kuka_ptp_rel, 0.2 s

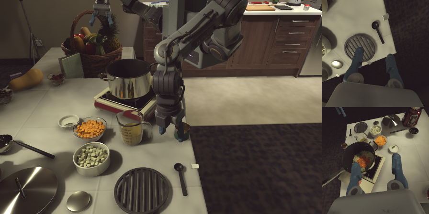R joints 142 87 80 122 64 -38 86, 341 -245 389, 41 70 -59, 89 -45 9, 72. L joints 144 27 4 94 42 -47 -22, 383 374 215, -12 2 -99, -37 93 7, 52. Torso joints 553. Base. Camera 694 784 669, -45 -68 -57, -84 55 1

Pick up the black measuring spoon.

L: PTP_REL {A1 0.69, A2 0.76, A3 -1.66, A4 2.72, A5 -2.98, A6 4.33, A7 -6.27}
